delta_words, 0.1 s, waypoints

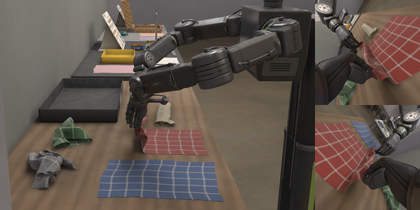R -60 485 1618, -17 99 -1, 3 -1 -100, 0, tips 14 37 102, 18 48 105, 3 47 105, -11 43 102, -23 45 92. L -60 485 1435, -17 99 -1, 4 0 -100, 0, tips 12 -38 102, 17 -48 105, 3 -45 103, -11 -43 102, -23 -45 92. Base. Camera 570, 0 27 96, 100 -1 0

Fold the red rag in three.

R right 0 tipright 1t500510495i500491497m500496498r500500500l500500500 L right 0 tipaway 0t502488495i500511496m500500500r500499500 B500500500
